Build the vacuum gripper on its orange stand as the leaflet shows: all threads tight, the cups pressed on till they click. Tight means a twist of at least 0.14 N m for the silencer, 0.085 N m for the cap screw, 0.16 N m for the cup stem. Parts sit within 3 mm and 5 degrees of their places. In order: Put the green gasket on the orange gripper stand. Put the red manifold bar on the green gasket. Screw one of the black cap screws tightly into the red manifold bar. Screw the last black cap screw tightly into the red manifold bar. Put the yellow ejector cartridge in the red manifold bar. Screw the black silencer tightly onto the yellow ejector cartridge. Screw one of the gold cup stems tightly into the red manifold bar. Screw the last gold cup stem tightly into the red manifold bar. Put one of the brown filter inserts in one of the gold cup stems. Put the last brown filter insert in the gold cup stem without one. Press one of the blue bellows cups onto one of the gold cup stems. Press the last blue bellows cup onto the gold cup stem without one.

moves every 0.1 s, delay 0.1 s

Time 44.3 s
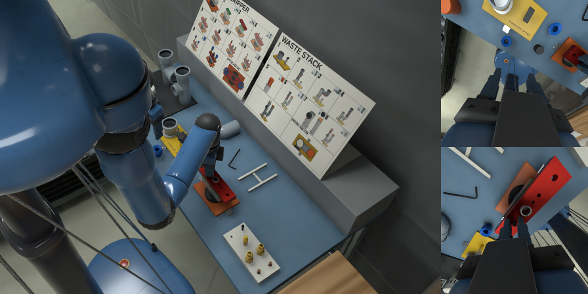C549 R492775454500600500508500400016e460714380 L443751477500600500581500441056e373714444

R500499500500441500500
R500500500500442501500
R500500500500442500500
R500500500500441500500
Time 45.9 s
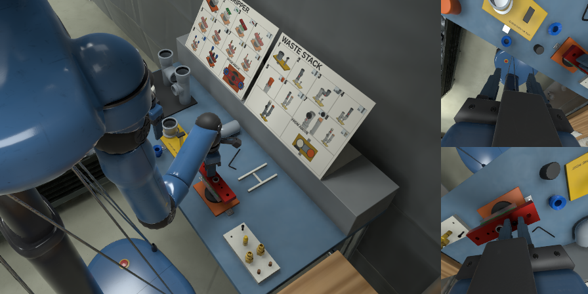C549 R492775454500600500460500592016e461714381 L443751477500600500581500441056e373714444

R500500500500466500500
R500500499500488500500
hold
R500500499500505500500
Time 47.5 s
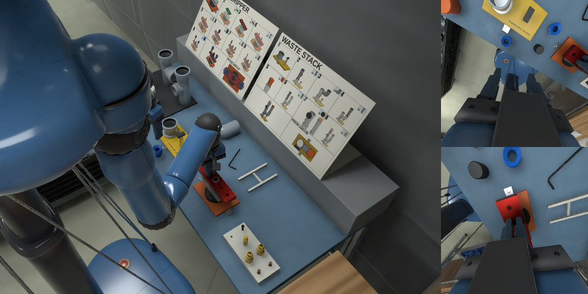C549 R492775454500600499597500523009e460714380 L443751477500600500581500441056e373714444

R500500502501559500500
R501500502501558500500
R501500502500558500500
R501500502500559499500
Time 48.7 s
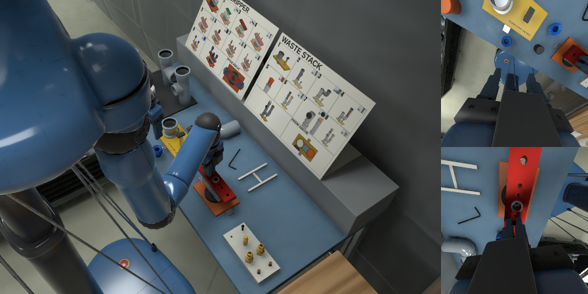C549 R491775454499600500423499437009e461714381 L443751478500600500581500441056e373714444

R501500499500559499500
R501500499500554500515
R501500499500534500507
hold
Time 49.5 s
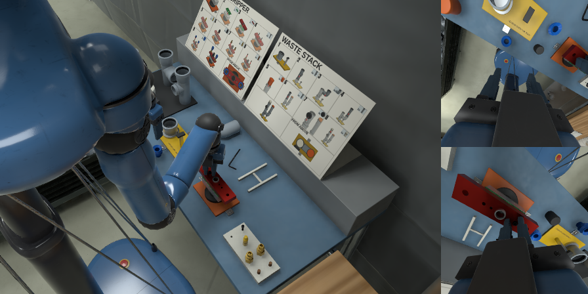C549 R492775454500600500402500517016e461714380 L443751477500600500581500441056e373714444

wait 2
R500500500500476500500
R500500500500451500500
R500499500500442500500
R500499500500441500500
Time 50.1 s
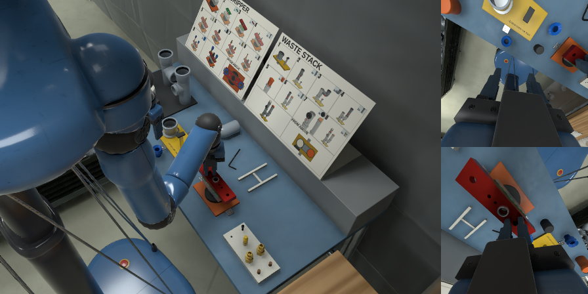C549 R492775454500600500404500470016e461714381 L443751477500600500581500441056e373714444

R500500500500441500500
R500500500500441500500
R500500500500441500500
R500500500500441500500
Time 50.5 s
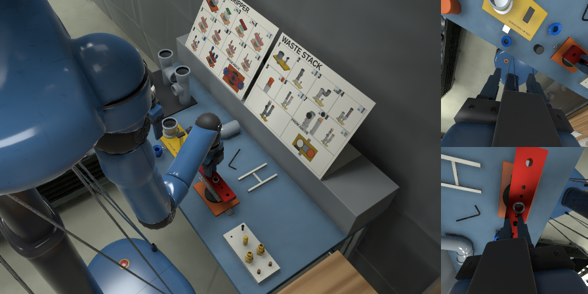C549 R492775454500600500464500407016e461714381 L443751477500600500581500441056e373714444

R499500500500442500500
R499500500500442500500
R500499500500441500500
R500499500500441500500
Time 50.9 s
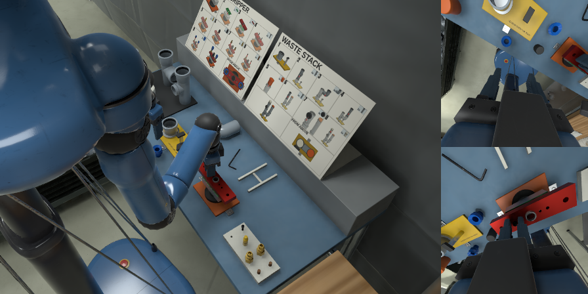C549 R492775454500600500550500413016e460714380 L443751477500600500581500441056e373714444

R500500500500441500500
R500500500500441500500
R500500500500441500500
R500500500500441500500
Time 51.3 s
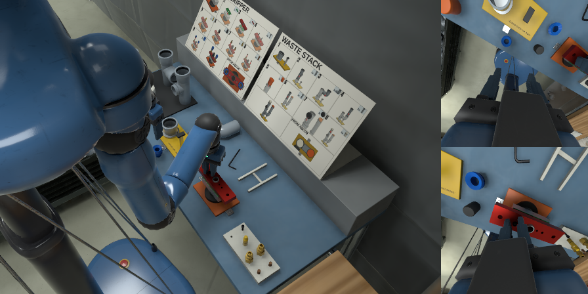C549 R492775454500600500599500485016e460714380 L443751477500600500581500441056e373714444

R500500500500441500500
R500499500500441500500
R500499500500442500500
R500500500500442500500
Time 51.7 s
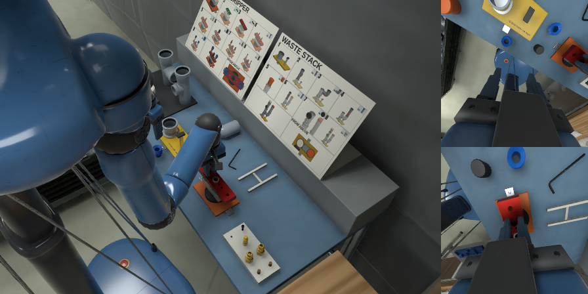C549 R492775454500600500573500568016e461714380 L443751477500600500581500441056e373714444

R500500499500441499500
R500500499500441499500
R500500500500441500500
R500499500500441500491
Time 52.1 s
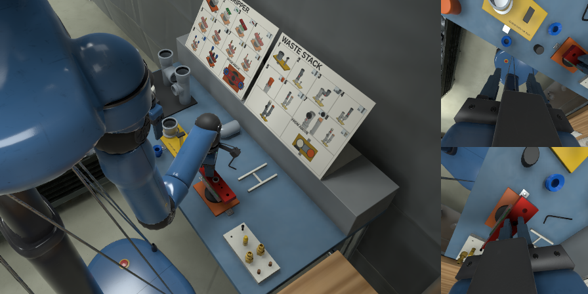C549 R492775454500600500493500600016e460714380 L443751477500600500581500441056e373714444

R500499500500441500500
R500500500500446500484
R500500500500466500500
hold
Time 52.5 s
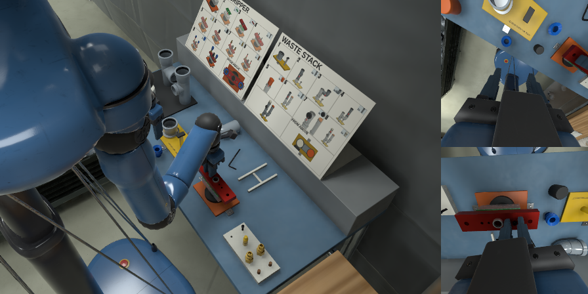C549 R492775454500600500426500567013e460714380 L443751477500600500581500441056e373714444

hold
R500500500500504500500
R500500500500525500500
R500500500500547500500
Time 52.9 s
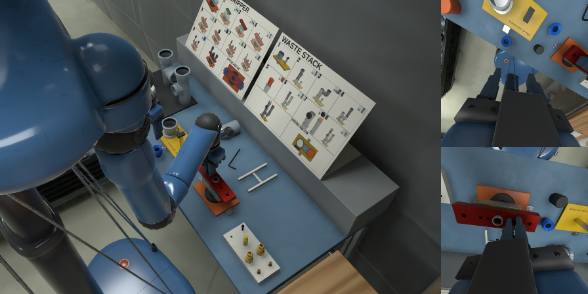C549 R492775454500600500424500565008e460714381 L443751477500600500581500441056e373714444

R500500500500557500500
R500500500500559500500
R500500500500559500500
R500500500500558500500
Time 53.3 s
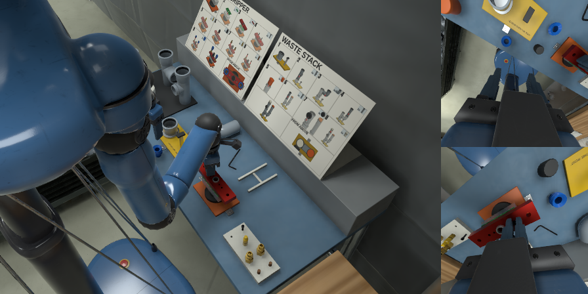C549 R492775454500600500499500600008e460714380 L443751477500600500581500441056e373714444

R500500501500559500500
R500500501500559500500
R500500501500559500500
R500500501500559500500
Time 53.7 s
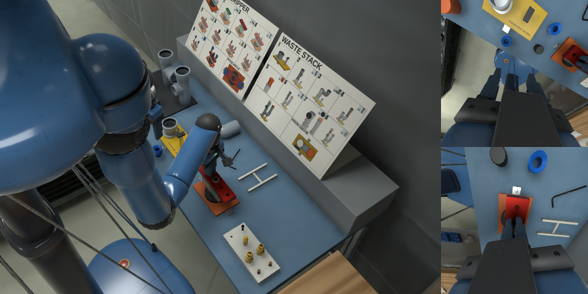C549 R492775454500600500570500571008e460714380 L443751477500600500581500441056e373714444

R500500501500558500500
R500500501500558500500
R501500501500559500500
R501500501500559499500
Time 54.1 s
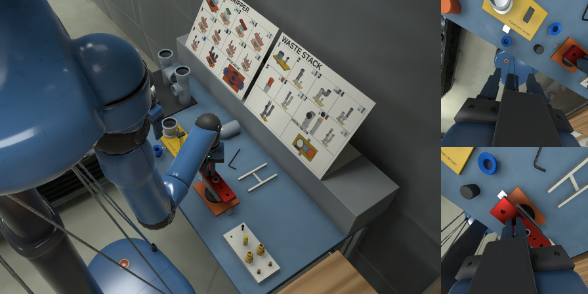C549 R491775454500600500598500479008e460714380 L443751477500600500581500441056e373714444

R501500501500559499500
R501500501500559499500
R501500501501559500500
R501500501501559500500
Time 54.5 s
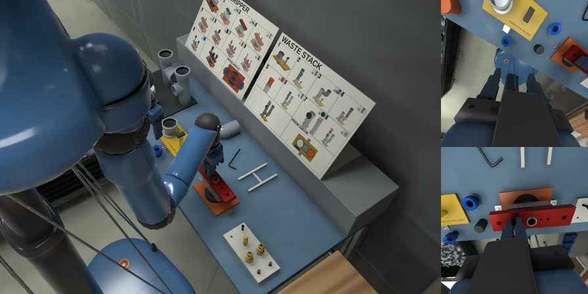C549 R491775454500600499554499416008e460714381 L443751477500600500581500441056e373714444

R501500501500559499500
R501500501500559499500
R501500500500558500500
R501500500500558500500
